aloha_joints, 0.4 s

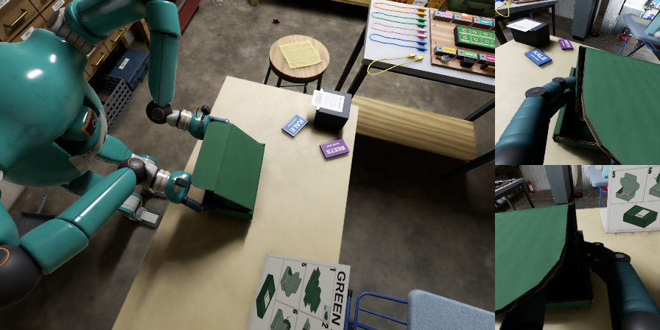R joints 125 57 -110 124 -161 77 31, 611 -106 114, 91 3 -41, 1 -100 -5, 2, tips 0 -9 145, 12 9 147, -12 10 146. L joints 140 45 -125 122 -149 79 53, 605 101 119, 91 9 -41, 16 -98 13, 0, tips 0 6 144, 12 -8 146, -12 -7 146. Torso joints 385. Base. Camera 738 -274 769, -9 41 -91, 97 24 0
[2.440, 0.784, -2.180, 2.125, -2.608, 1.377, 0.926, 0.00, 0.000, 0.006, 0.144, 0.012, -0.008, 0.146, -0.012, -0.007, 0.146, 2.176, 0.994, -1.914, 2.164, -2.809, 1.348, 0.544, 0.02, 0.000, -0.009, 0.145, 0.012, 0.009, 0.147, -0.012, 0.010, 0.146, 0.385, 0.000, 0.000, 0.000]

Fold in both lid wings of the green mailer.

[2.423, 0.770, -2.182, 2.110, -2.614, 1.374, 0.928, 0.00, 0.000, -0.015, 0.130, 0.012, 0.011, 0.137, -0.012, 0.012, 0.136, 2.220, 1.039, -1.945, 2.262, -2.777, 1.338, 0.490, 0.23, 0.000, -0.022, 0.146, 0.012, 0.024, 0.147, -0.012, 0.026, 0.146, 0.389, 0.000, 0.000, 0.000]
